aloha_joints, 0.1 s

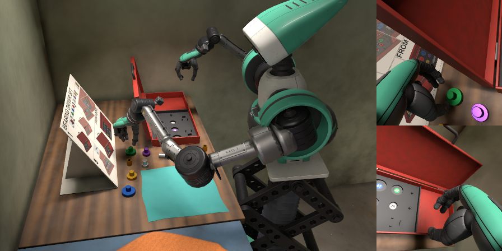R joints -23 57 60 137 68 -93 25, 361 -417 205, 0 -1 -100, 98 -18 0, 36, tips 15 21 125, 24 72 126, 6 72 125, -10 40 66, -21 40 59. L joints 72 10 -67 79 46 -66 24, 574 -101 66, 0 0 -100, -78 62 0, 35, tips 15 -21 124, 23 -72 125, 6 -72 125, -10 -40 66, -21 -39 60. Torso joints 219. Base. Camera 338 1019 810, 1 -86 -51, -100 -2 3
[1.261, 0.181, -1.173, 1.380, 0.812, -1.159, 0.412, 0.37, 0.015, -0.021, 0.124, 0.023, -0.072, 0.125, 0.006, -0.072, 0.125, -0.010, -0.040, 0.066, -0.021, -0.039, 0.060, -0.401, 0.999, 1.050, 2.388, 1.179, -1.620, 0.438, 0.37, 0.015, 0.021, 0.125, 0.024, 0.072, 0.126, 0.006, 0.072, 0.125, -0.010, 0.040, 0.066, -0.021, 0.040, 0.059, 0.219, 0.000, 0.000, 0.000]

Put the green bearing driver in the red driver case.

[1.253, 0.182, -1.178, 1.381, 0.803, -1.151, 0.416, 0.37, 0.015, -0.021, 0.124, 0.023, -0.072, 0.125, 0.006, -0.071, 0.125, -0.010, -0.040, 0.066, -0.021, -0.039, 0.060, -0.401, 0.999, 1.050, 2.388, 1.179, -1.620, 0.438, 0.37, 0.015, 0.021, 0.125, 0.024, 0.072, 0.126, 0.006, 0.072, 0.125, -0.010, 0.040, 0.065, -0.021, 0.040, 0.059, 0.219, 0.000, 0.000, 0.000]
